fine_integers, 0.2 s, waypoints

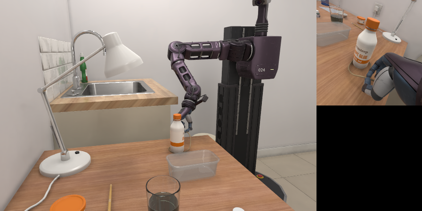R 320 -515 46, 37 10 -92, 28 -96 1, 0, tips 15 29 90, 16 42 91, 5 37 56, -8 34 51, -18 34 46. Camera 1160 -801 392, -95 19 -24, 20 98 -2
31956,-51547,4567,-30090,-4364,-6011,0,1510,2934,8993,1621,4180,9081,530,3685,5632,-814,3409,5066,-1772,3365,4590

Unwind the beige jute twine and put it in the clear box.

34535,-48641,7372,-29947,-4358,-6612,0,1511,3234,8893,1679,3930,8978,520,3642,5639,-823,3437,5064,-1738,3377,4595
